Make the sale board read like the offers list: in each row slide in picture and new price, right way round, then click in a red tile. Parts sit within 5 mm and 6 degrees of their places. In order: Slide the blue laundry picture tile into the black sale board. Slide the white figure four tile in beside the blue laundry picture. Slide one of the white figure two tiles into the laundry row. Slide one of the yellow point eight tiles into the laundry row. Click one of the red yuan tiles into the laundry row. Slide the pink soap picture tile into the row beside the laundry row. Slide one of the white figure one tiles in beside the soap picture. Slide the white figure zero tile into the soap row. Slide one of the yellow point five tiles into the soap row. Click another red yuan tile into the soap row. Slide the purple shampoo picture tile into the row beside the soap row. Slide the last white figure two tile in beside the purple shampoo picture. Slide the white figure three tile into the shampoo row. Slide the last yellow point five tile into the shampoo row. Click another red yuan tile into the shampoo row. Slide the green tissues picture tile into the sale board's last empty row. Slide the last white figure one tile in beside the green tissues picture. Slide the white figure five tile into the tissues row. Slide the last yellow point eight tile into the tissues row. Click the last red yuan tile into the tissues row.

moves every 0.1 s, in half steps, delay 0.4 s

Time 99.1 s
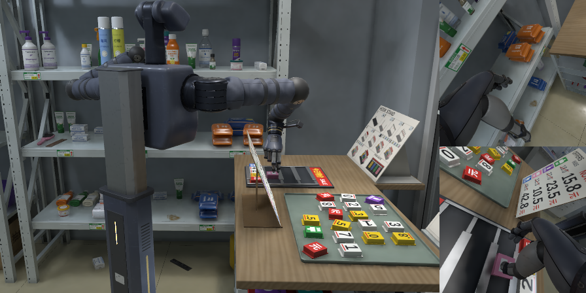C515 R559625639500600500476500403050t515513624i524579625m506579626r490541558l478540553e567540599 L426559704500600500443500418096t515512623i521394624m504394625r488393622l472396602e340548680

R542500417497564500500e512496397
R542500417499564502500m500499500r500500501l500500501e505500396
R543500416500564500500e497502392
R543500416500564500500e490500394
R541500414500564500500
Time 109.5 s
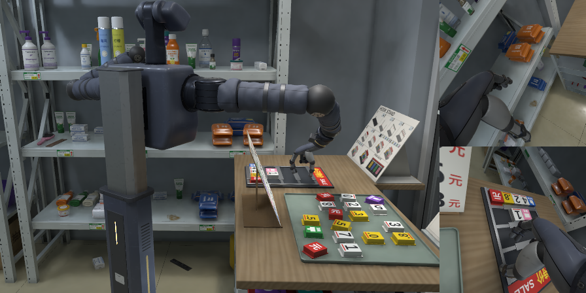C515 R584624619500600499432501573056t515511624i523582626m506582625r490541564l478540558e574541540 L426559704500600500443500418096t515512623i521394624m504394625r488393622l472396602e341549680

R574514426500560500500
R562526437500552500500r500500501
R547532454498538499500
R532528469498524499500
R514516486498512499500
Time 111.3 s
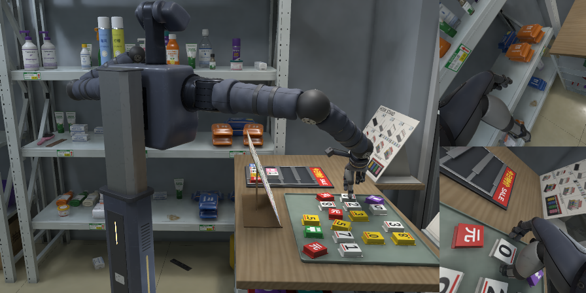C515 R618631586500600500521500598056t515511624i523582626m506582625r490541566l479539560e565542518 L426559704500600500443500418096t515512623i521394624m504394625r488393622l472396602e341549680

R503530500
R503524500
hold
hold
hold
hold
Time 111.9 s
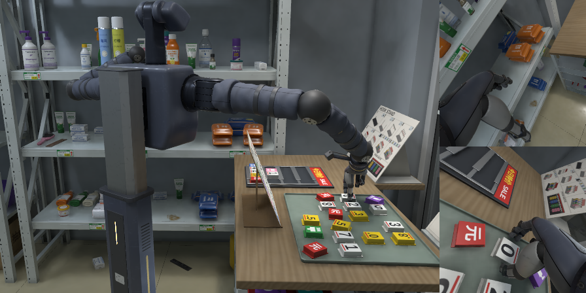C515 R618635586500600500521500598056t515511624i523582626m506582625r490541566l479539560e566542520 L426559704500600500443500418096t515512623i521394624m504394625r488393622l472396602e341549680

R498500499t500504500i500496500m500496500
R497500500t500512500i500488500m500488500
Rt500512500i500488500m500488500
R500498500t500511500i500494500m500495500
R500486500t500503499i500498499m500498499
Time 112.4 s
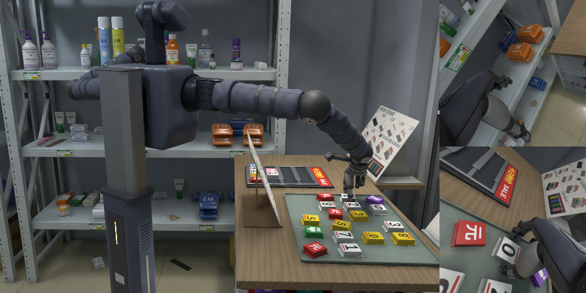C515 R618635586500600500521500598056t515511624i523582626m506582625r490541566l479539560e566543520 L426559704500600500443500418096t515512623i521394624m504394625r488393622l472396602e341549680

R499472502500498500500t501515497i499493498m500493497r500500498l500501498
R493460505500492500500t502524494i499487497m499487496r500500497l500500497
R488454508500482500500t502529492i499486497m499486496
R477466515500466500500t502529492i499484497m499485496r500500497l501500497
R469480524500452500500r500500497
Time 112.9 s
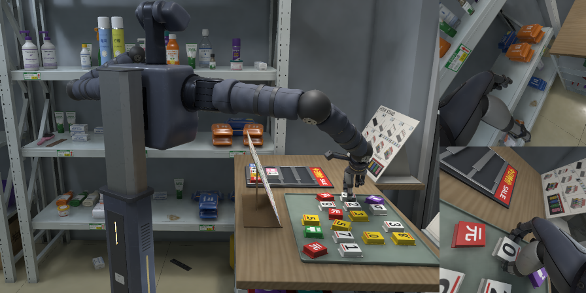C515 R618633586500600500521500598040t515518625i524574625m507574626r490541566l479539560e566542520 L426559704500600500443500418096t515512623i521394624m504394625r488393622l472396602e341549680

R461490530499442502500l501501498
R457494532499434502500t503529492r500500497l500500498
R457496532500432500500e525498545
R457498532500432500500i498485496r500501497l500500498e527496549
R454500532500434500500e524498552
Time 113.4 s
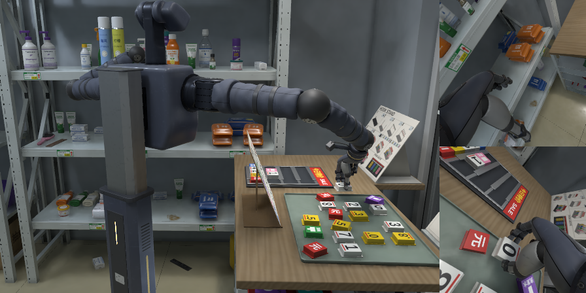C515 R613624590501600500492500600038t515519624i524572626m506572625r490540561l479539555e565541518 L426559704500600500443500418096t515512623i521394624m504394625r488393622l472396602e341549680

R454500532499434502500e523500554
R456500530499432502500r500501498l500501499
R457500532500432500500
R456500530500434500500
R454500532499434502500r499501499l500501499
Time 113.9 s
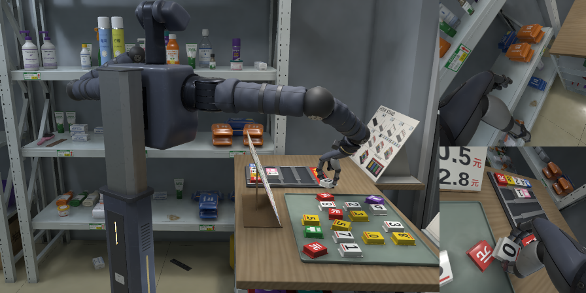C515 R600624599500600500434500575038t515519624i524572625m506572625r490541558l479540553e571541530 L426559704500600500443500418096t515512623i521394624m504394625r488393622l472396602e341549680

R456500533499434502500e512496563
R456500533500432500500e509494563
R457498532500432500500e506496558
R456500530500434500500e505500559
R456500530500434500500e504496564
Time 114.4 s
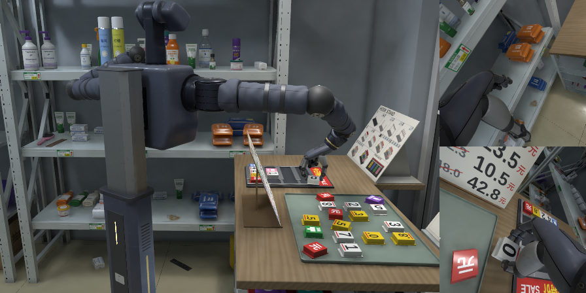C515 R588624607500600500402500522038t515519624i524572625m506572625r490542556l478541551e575542545 L426559704500600500443500418096t515512623i521394624m504394625r488393622l472396602e341549680

R454500532499434502500
R454500532499434502500
R454498532500434500500
R456498530500432500500e492492562
R456500530500432500500e491490560
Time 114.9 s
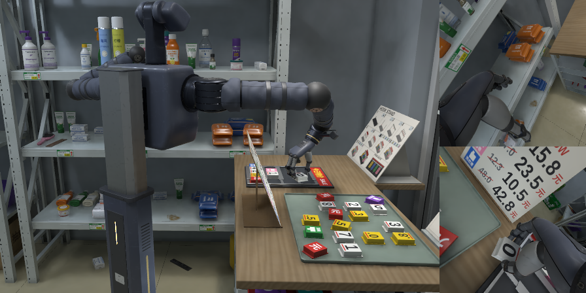C515 R576624615500600500408500460038t515519624i524572625m506572625r490543556l478541551e577541562 L426559704500600500443500418096t515512623i521394624m504394625r488393622l472396602e341548680

R457500532500434500500e488492561
R457500532500436500500e486494556
R460506529500440500500e484496552
R465512523500448500500
R476514516500462500500
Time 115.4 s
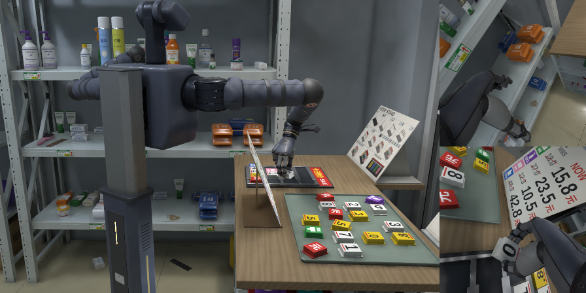C515 R564624624500600500450500413038t515519624i524572625m506572625r490543556l478541551e575540578 L426559704500600500443500418096t515512623i521394624m504394625r488393622l472396602e341549680

R484512510500476500500
R493508505
R499502502500498500500
R500500500
hold
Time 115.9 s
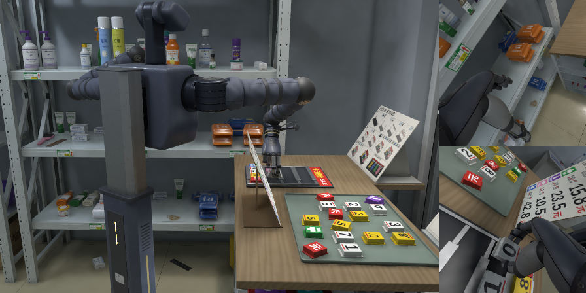C515 R555626630500600500495500400038t515519624i524572625m506572625r490543556l478541551e571539591 L426559704500600500443500418096t515512623i521394624m504394625r488393622l472396602e341548680

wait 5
R501516496500500497500
R502532494500500494500
R498530496500500494500
R497518500
R500510500500500506500
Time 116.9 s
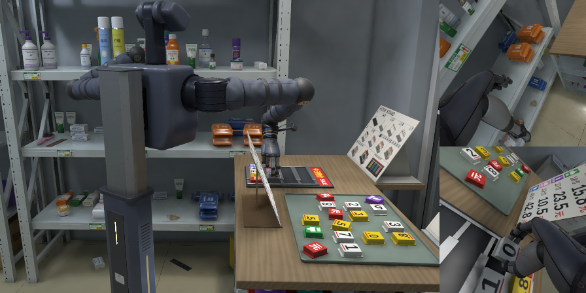C515 R555627630500600500497500400038t515519624i524572625m506572625r490543556l478541551e570540592 L426559704500600500443500418096t515512623i521394624m504394625r488393622l472396602e341549680

R503508500501500511500
R505504504501500508500
R503502508
hold
hold
